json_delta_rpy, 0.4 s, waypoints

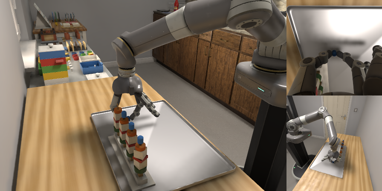R 620 -72 46, 0 0 -100, -100 -10 0, 11, tips 0 -18 176, 30 118 163, 0 16 178, -30 113 167. Base. Camera 754 710 519, -22 -87 -44, -97 24 1

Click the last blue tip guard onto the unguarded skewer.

{"arm": {"position": {"x": 2.4, "y": 9.7, "z": 100.0}, "rotation": {"roll": 0.0, "pitch": 0.1, "yaw": 0.0}, "grip": 0.00, "thumb": {"thumb_x": 0.0, "thumb_y": 5.9, "thumb_z": -1.5}, "index": {"index_x": 0.0, "index_y": -12.9, "index_z": 8.7}, "middle": {"middle_x": 0.0, "middle_y": -9.6, "middle_z": -3.2}, "ring": {"ring_x": 0.0, "ring_y": -4.5, "ring_z": 2.4}}, "base": {"forward": 0.1, "left": 0.0, "turn_left": 0.0}}
